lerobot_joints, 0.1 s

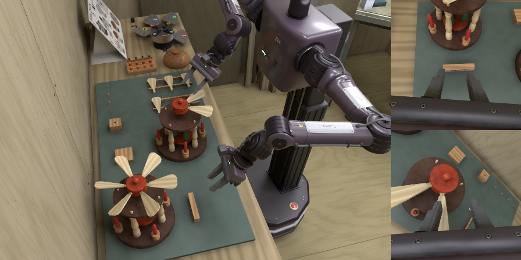R joints 136 10 -110 121 -73 -3 -22, 464 -5 278, 63 -4 -77, 49 -75 45, 48. L joints 105 90 -103 114 -54 -5 -83, 528 382 196, 59 -16 -79, -26 -97 0, 37. Torso joints 772. Base. Camera 810 978 1127, -24 -65 -72, -94 35 0
{"right_j1.pos": 135.6, "right_j2.pos": 9.7, "right_j3.pos": -109.6, "right_j4.pos": 120.7, "right_j5.pos": -73.0, "right_j6.pos": -3.2, "right_j7.pos": -22.1, "right_grip.pos": 43, "left_j1.pos": 105.1, "left_j2.pos": 89.8, "left_j3.pos": -103.1, "left_j4.pos": 113.6, "left_j5.pos": -54.1, "left_j6.pos": -4.7, "left_j7.pos": -82.7, "left_grip.pos": 34, "t1.pos": 772.3, "forward.pos": 0.0, "left.pos": 0.0, "turn_left.pos": 0.0}

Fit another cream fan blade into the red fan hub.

{"right_j1.pos": 134.4, "right_j2.pos": 25.9, "right_j3.pos": -112.8, "right_j4.pos": 124.9, "right_j5.pos": -64.6, "right_j6.pos": -5.4, "right_j7.pos": -39.4, "right_grip.pos": 43, "left_j1.pos": 105.0, "left_j2.pos": 89.7, "left_j3.pos": -103.1, "left_j4.pos": 113.5, "left_j5.pos": -54.1, "left_j6.pos": -4.6, "left_j7.pos": -82.8, "left_grip.pos": 34, "t1.pos": 772.2, "forward.pos": -0.2, "left.pos": -0.1, "turn_left.pos": 0.0}
